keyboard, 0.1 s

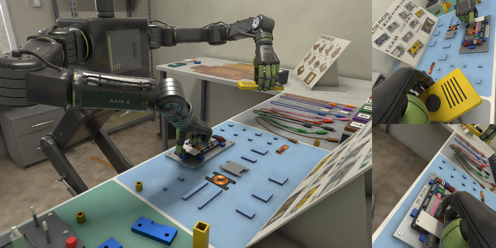R 12 368 644, -6 100 5, 66 0 75, 19, tips 18 23 107, 18 70 107, 6 45 64, -10 43 57, -22 41 52. L 266 243 926, -3 100 0, -1 0 100, 67, tips 14 -7 124, 21 -90 125, 4 -90 125, -13 -91 122, -27 -85 109. Base. Camera 388, 0 40 92, 100 -1 0

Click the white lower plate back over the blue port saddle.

R> a1 r3 L> x15
